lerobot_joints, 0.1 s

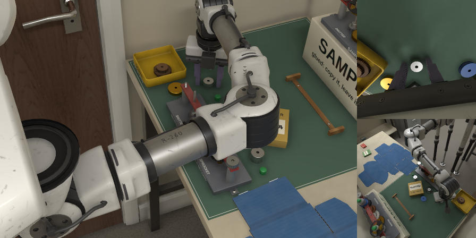R joints 3 94 -96 84 94 -85 23, 698 360 14, 1 -1 -100, 85 -53 1, 41. Torso joints 586. Base. Camera 246 -487 908, 27 62 -74, 92 -39 1
{"j1.pos": 3.1, "j2.pos": 93.9, "j3.pos": -95.7, "j4.pos": 83.8, "j5.pos": 93.9, "j6.pos": -85.4, "j7.pos": 22.6, "grip.pos": 38, "t1.pos": 585.8, "forward.pos": 0.0, "left.pos": 0.0, "turn_left.pos": 0.0}

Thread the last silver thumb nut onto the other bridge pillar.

{"j1.pos": 3.1, "j2.pos": 93.9, "j3.pos": -95.7, "j4.pos": 83.8, "j5.pos": 93.9, "j6.pos": -85.4, "j7.pos": 22.6, "grip.pos": 14, "t1.pos": 585.9, "forward.pos": 0.0, "left.pos": 0.0, "turn_left.pos": 0.0}
